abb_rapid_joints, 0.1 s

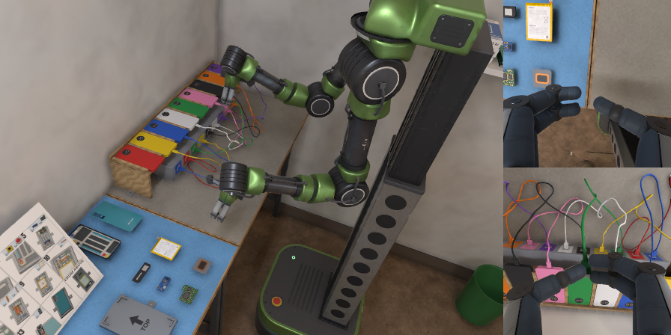R joints -21 18 100 -47 -112 -97, 565 -123 235, 13 -2 -99, -18 98 -5, 3, tips 0 -10 129, 12 10 131, -12 10 131. L joints 31 -13 119 38 -111 65, 380 325 127, 22 10 -97, -1 -99 -10, 14, tips 0 16 129, 12 -15 131, -12 -15 131. Torso joints 788. Base. Camera 76 1048 1063, 22 -70 -68, -92 -37 9
T_ROB_R: MoveAbsJ [-21.2,18.3,99.6,-47.3,-111.9,-97.5], vmax, fine, tool0;
T_ROB_R: g_MoveTo 2.7;
T_ROB_R: Set_thumb [0.0,-9.7,128.8];
T_ROB_R: Set_index [11.5,10.1,131.1];
T_ROB_R: Set_middle [-11.5,10.1,130.7];
T_ROB_L: MoveAbsJ [31.4,-13.2,118.7,37.6,-111.1,65.1], vmax, fine, tool0;
T_ROB_L: g_MoveTo 14.3;
T_ROB_L: Set_thumb [0.0,16.3,129.4];
T_ROB_L: Set_index [11.5,-15.4,130.9];
T_ROB_L: Set_middle [-11.5,-15.0,130.7];
Set_torso [788.4];
Set_base [0.0,0.0,0.0];

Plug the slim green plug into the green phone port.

T_ROB_R: MoveAbsJ [-18.5,23.7,85.8,-45.4,-109.5,-88.3], vmax, fine, tool0;
T_ROB_R: g_MoveTo 0.0;
T_ROB_R: Set_thumb [0.0,9.3,113.8];
T_ROB_R: Set_index [11.5,-5.9,121.1];
T_ROB_R: Set_middle [-11.5,-5.9,120.7];
T_ROB_L: MoveAbsJ [31.5,-13.3,118.7,37.6,-111.2,65.0], vmax, fine, tool0;
T_ROB_L: Set_thumb [0.0,16.5,129.5];
T_ROB_L: Set_index [11.5,-15.6,131.1];
T_ROB_L: Set_middle [-11.5,-14.8,130.7];
Set_base [0.2,0.0,0.0];
